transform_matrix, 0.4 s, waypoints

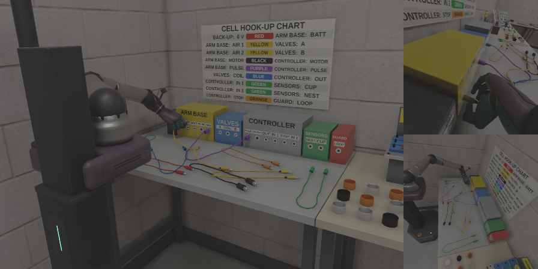R 687 221 50, 47 1 -88, 2 -100 0, 11, tips 17 29 106, 17 66 108, 6 43 73, -10 41 64, -21 39 59. Base. Camera -580 -785 509, 79 54 -29, 56 -83 -4
matrix: 0.882 0.017 0.472 0.687 0.013 -1.000 0.011 0.221 0.472 -0.003 -0.882 0.050; gripper: 0.011; thumb: 0.017 0.029 0.106; index: 0.017 0.066 0.108; middle: 0.006 0.043 0.073; ring: -0.010 0.041 0.064; little: -0.021 0.039 0.059
base: 0.000 0.000 0.000

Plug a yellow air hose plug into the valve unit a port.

matrix: 0.876 -0.109 0.469 0.649 -0.098 -0.994 -0.050 0.170 0.472 -0.002 -0.882 0.091; gripper: 0.005; thumb: 0.018 0.035 0.104; index: 0.018 0.060 0.106; middle: 0.006 0.043 0.074; ring: -0.010 0.041 0.065; little: -0.021 0.040 0.058
